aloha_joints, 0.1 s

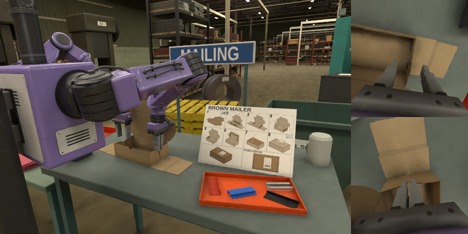R joints 101 20 58 93 -55 -75 -5, 473 -59 71, -6 0 -100, -100 -1 6, 10. L joints 128 19 26 107 -42 -47 62, 469 169 90, 0 0 -100, -1 100 0, 56. Torso joints 832. Base. Camera -247 -693 476, 78 57 -27, 58 -81 -4
[2.227, 0.335, 0.459, 1.862, -0.736, -0.825, 1.090, 0.60, 1.764, 0.352, 1.014, 1.620, -0.957, -1.304, -0.079, 0.10, 0.832, 0.000, 0.000, 0.000]

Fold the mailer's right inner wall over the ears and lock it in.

[2.107, 0.293, 0.438, 1.798, -0.810, -0.736, 1.093, 0.60, 1.737, 0.342, 1.008, 1.591, -0.971, -1.291, -0.097, 0.13, 0.831, 0.000, 0.000, 0.000]
